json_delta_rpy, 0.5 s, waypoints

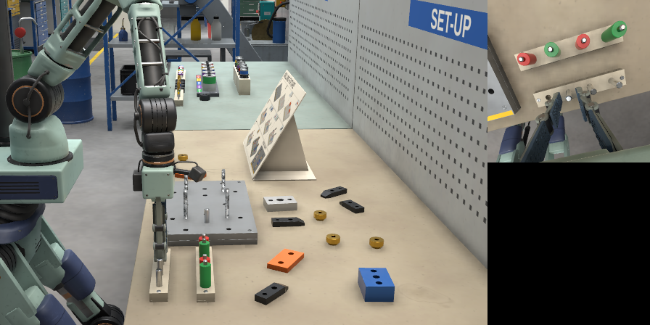R 327 -265 58, 0 0 -100, 1 -100 0, 32. Base. Camera 417 -1542 630, 6 95 -29, 100 -6 1

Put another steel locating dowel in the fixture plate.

{"arm": {"position": {"x": 0.2, "y": 0.1, "z": -1.8}, "rotation": {"roll": -0.1, "pitch": -0.1, "yaw": 0.1}, "grip": 0.00}}
